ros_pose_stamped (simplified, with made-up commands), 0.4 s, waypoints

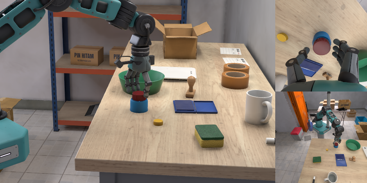R 203 571 70, 0 0 -100, -98 18 0, 60, tips 0 -38 121, 19 37 123, 0 37 123, -19 36 123. Camera 1245 -449 554, -68 66 -32, 69 72 1
pose: {position: {x: 0.2035, y: 0.5714, z: 0.0696}, orientation: {x: 0.642, y: -0.767, z: 0.000, w: 0.002}}
gripper: {position: 0.0599}
thumb: {thumb_x: 0.0000, thumb_y: -0.0378, thumb_z: 0.1214}
index: {index_x: 0.0193, index_y: 0.0366, index_z: 0.1232}
middle: {middle_x: 0.0000, middle_y: 0.0370, middle_z: 0.1234}
ring: {ring_x: -0.0193, ring_y: 0.0362, ring_z: 0.1234}

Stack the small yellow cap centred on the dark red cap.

pose: {position: {x: 0.2739, y: 0.5479, z: 0.0891}, orientation: {x: 0.642, y: -0.767, z: 0.000, w: 0.002}}
gripper: {position: 0.0604}
thumb: {thumb_x: 0.0000, thumb_y: -0.0382, thumb_z: 0.1218}
index: {index_x: 0.0193, index_y: 0.0366, index_z: 0.1228}
middle: {middle_x: 0.0000, middle_y: 0.0368, middle_z: 0.1235}
ring: {ring_x: -0.0193, ring_y: 0.0364, ring_z: 0.1233}
